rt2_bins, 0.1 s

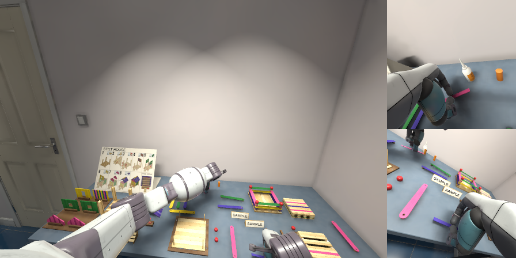R 690 120 19, 1 0 -100, 93 37 1, 0, tips 24 45 133, 27 70 135, 9 54 86. L 818 570 20, 1 0 -100, -22 -98 0, 0, tips 24 -45 133, 27 -69 136, 9 -54 86. Base. Camera 173 63 711, 71 64 -30, 67 -74 0

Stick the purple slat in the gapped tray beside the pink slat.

0 128 127 136 128 128 128 255 128 128 128 128 128 128 128 128 128 128 128 136 128 128 128 255 128 128 128 128 128 128 128 128 128 128 128 128
